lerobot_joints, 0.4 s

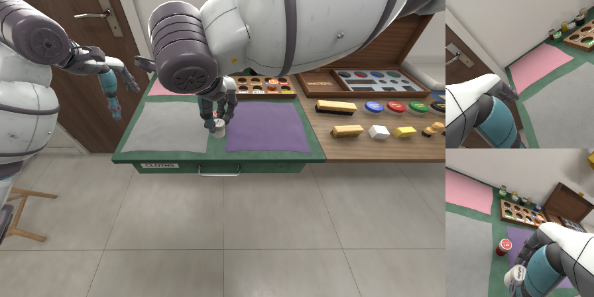R joints 146 23 -104 126 -106 99 -50, 605 20 896, -1 0 -100, 87 -49 -1, 29, tips 21 28 153, 30 78 155, 6 77 154. L joints 72 47 -12 123 46 -103 32, 698 321 895, 0 0 -100, -100 0 0, 119, tips 21 13 152, 30 -130 154, 6 -130 154. Torso joints 274. Base. Camera 254 1 1215, 62 1 -79, 2 -100 0
{"right_j1.pos": 146.3, "right_j2.pos": 23.4, "right_j3.pos": -103.8, "right_j4.pos": 126.4, "right_j5.pos": -106.3, "right_j6.pos": 98.9, "right_j7.pos": -50.0, "right_grip.pos": 25, "right_thumb_x.pos": 21.4, "right_thumb_y.pos": 27.8, "right_thumb_z.pos": 153.0, "right_index_x.pos": 29.5, "right_index_y.pos": 77.8, "right_index_z.pos": 154.7, "right_middle_x.pos": 5.6, "right_middle_y.pos": 77.3, "right_middle_z.pos": 154.3, "left_j1.pos": 71.7, "left_j2.pos": 46.6, "left_j3.pos": -12.3, "left_j4.pos": 123.4, "left_j5.pos": 46.2, "left_j6.pos": -102.9, "left_j7.pos": 32.4, "left_grip.pos": 100, "left_thumb_x.pos": 21.3, "left_thumb_y.pos": 13.5, "left_thumb_z.pos": 151.9, "left_index_x.pos": 30.0, "left_index_y.pos": -129.6, "left_index_z.pos": 153.6, "left_middle_x.pos": 5.8, "left_middle_y.pos": -130.1, "left_middle_z.pos": 154.5, "t1.pos": 273.8, "forward.pos": 0.0, "left.pos": 0.0, "turn_left.pos": 0.0}

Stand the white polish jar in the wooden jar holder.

{"right_j1.pos": 146.1, "right_j2.pos": 28.3, "right_j3.pos": -105.0, "right_j4.pos": 120.5, "right_j5.pos": -109.4, "right_j6.pos": 95.4, "right_j7.pos": -60.0, "right_grip.pos": 12, "right_thumb_x.pos": 22.4, "right_thumb_y.pos": 41.2, "right_thumb_z.pos": 150.0, "right_index_x.pos": 29.1, "right_index_y.pos": 69.4, "right_index_z.pos": 152.2, "right_middle_x.pos": 5.5, "right_middle_y.pos": 73.7, "right_middle_z.pos": 152.7, "left_j1.pos": 71.8, "left_j2.pos": 46.6, "left_j3.pos": -12.3, "left_j4.pos": 123.4, "left_j5.pos": 46.2, "left_j6.pos": -103.0, "left_j7.pos": 32.4, "left_grip.pos": 100, "left_thumb_x.pos": 21.3, "left_thumb_y.pos": 13.5, "left_thumb_z.pos": 151.9, "left_index_x.pos": 30.0, "left_index_y.pos": -129.6, "left_index_z.pos": 153.6, "left_middle_x.pos": 5.8, "left_middle_y.pos": -130.1, "left_middle_z.pos": 154.5, "t1.pos": 273.3, "forward.pos": 0.0, "left.pos": 0.0, "turn_left.pos": 0.0}
